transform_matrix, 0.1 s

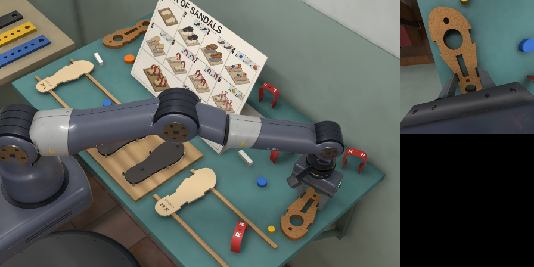R 568 -463 17, 0 0 -100, -21 98 1, 50. Base. Camera -179 -897 1176, 44 50 -75, 76 -65 0
matrix: -0.978 -0.209 -0.005 0.568 -0.209 0.978 0.005 -0.463 0.004 0.006 -1.000 0.017; gripper: 0.050
base: 0.000 0.000 0.000

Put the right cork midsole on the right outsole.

matrix: -0.978 -0.209 -0.004 0.568 -0.209 0.978 0.004 -0.463 0.003 0.005 -1.000 0.017; gripper: 0.032
